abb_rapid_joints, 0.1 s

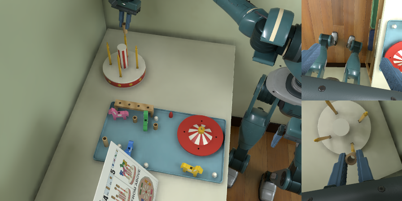R joints 85 128 -86 59 -77 84 -69, 10 -785 1014, 22 -6 -97, -1 -100 6, 18. L joints 100 8 -86 102 -79 93 -85, 349 -46 1060, 0 0 -100, 0 -100 0, 110. Torso joints 416. Base. Camera 877 -272 1870, -53 -24 -82, -40 91 -1
T_ROB_R: MoveAbsJ [85.0,128.2,-86.1,59.2,-76.9,83.7,-69.0], vmax, fine, tool0;
T_ROB_R: g_MoveTo 17.9;
T_ROB_L: MoveAbsJ [100.1,8.1,-85.7,102.2,-79.0,93.4,-85.2], vmax, fine, tool0;
T_ROB_L: g_MoveTo 110.0;
Set_torso [415.6];
Set_base [0.0,0.0,0.0];

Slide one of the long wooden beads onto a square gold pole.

T_ROB_R: MoveAbsJ [84.2,127.7,-87.2,63.0,-80.1,81.7,-65.6], vmax, fine, tool0;
T_ROB_R: g_MoveTo 0.0;
T_ROB_L: MoveAbsJ [100.2,8.2,-85.6,102.2,-78.9,93.5,-85.2], vmax, fine, tool0;
Set_base [0.0,-0.1,0.0];
